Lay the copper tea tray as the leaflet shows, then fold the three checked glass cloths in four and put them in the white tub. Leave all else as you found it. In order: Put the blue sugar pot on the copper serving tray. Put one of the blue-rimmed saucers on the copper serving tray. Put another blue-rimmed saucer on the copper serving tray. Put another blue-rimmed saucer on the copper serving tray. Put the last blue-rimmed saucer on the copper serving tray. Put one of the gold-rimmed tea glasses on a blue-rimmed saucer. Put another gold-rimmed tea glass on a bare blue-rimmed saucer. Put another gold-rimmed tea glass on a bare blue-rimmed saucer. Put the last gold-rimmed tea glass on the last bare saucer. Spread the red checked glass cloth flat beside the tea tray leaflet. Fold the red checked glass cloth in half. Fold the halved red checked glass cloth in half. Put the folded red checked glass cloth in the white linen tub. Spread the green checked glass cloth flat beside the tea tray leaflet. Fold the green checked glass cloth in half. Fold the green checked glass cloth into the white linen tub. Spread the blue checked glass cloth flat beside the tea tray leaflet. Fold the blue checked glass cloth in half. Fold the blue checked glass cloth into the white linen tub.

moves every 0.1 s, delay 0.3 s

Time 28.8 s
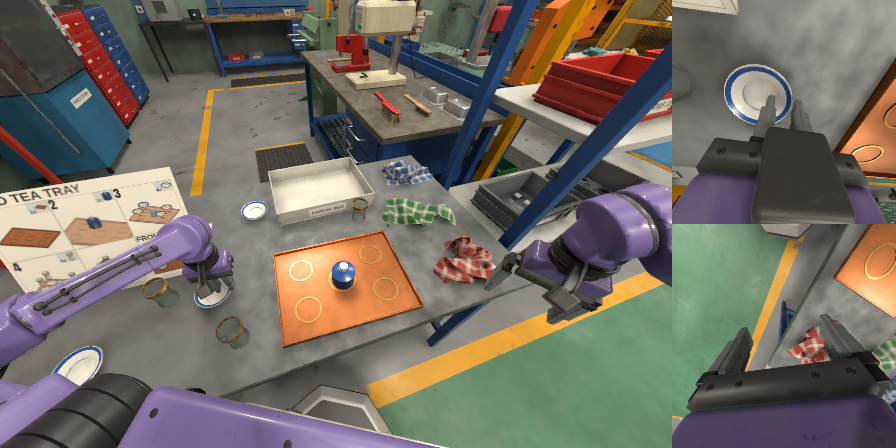C548 R586607295500600500419500559094e633563226 L424645320500600500597500524024e369588256 E510548

hold
L500499500499500500497
hold
L500500500500500500497
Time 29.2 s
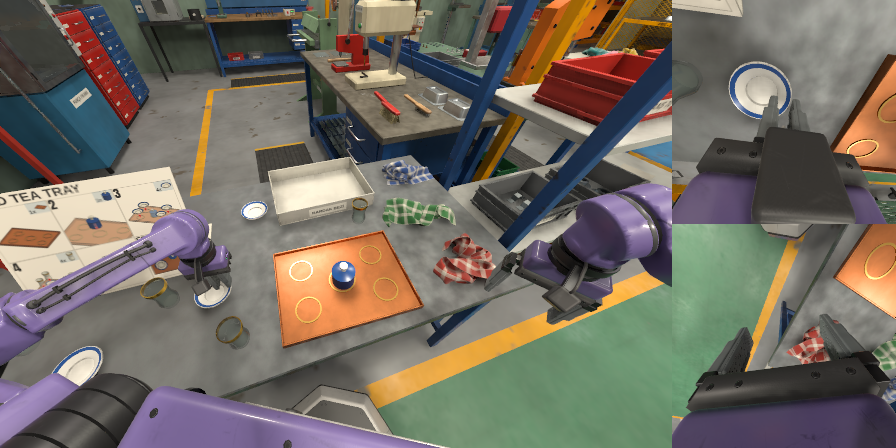C548 R586607295500600500419500559094e633563226 L424642320500600500597500524018e369588256 E510548

L500500500500500500500
L500500500500500500497
hold
L500501500500500500497
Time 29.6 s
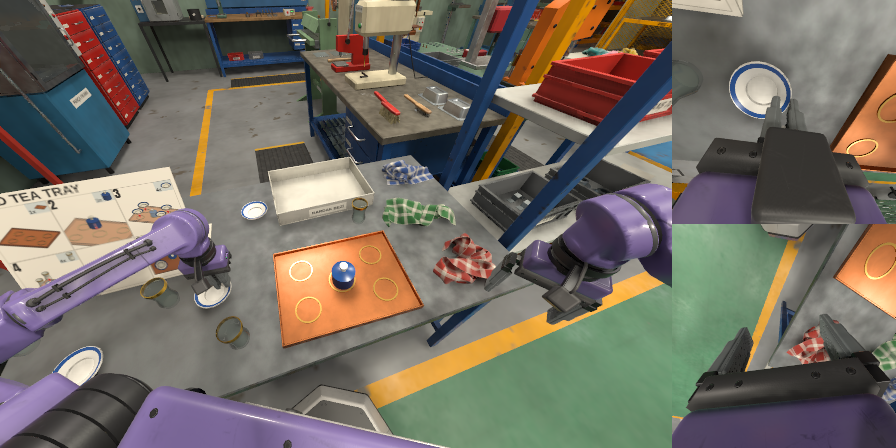C548 R586607295500600500419500559094e633563226 L424641320500600500597500524012e369588256 E510548

hold
L500500500500500500520
hold
L500500500
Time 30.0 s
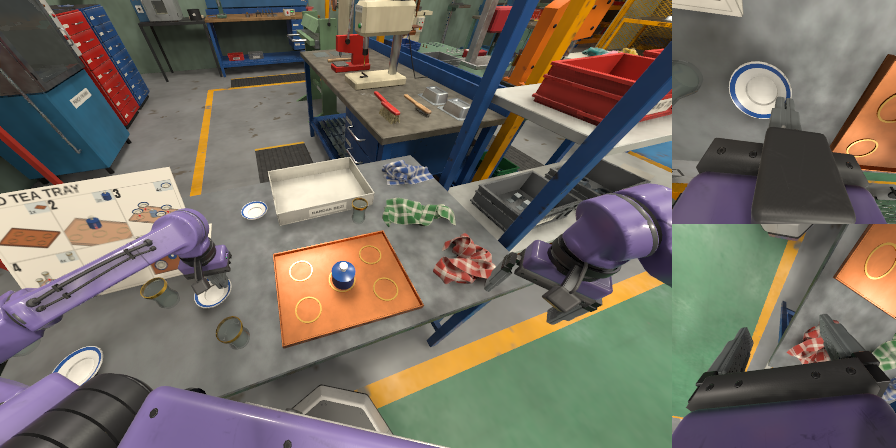C548 R586607295500600500419500559094e633563226 L424642320500600500597500524001e369588257 E510548

hold
L500501500500500500521
hold
L499501500
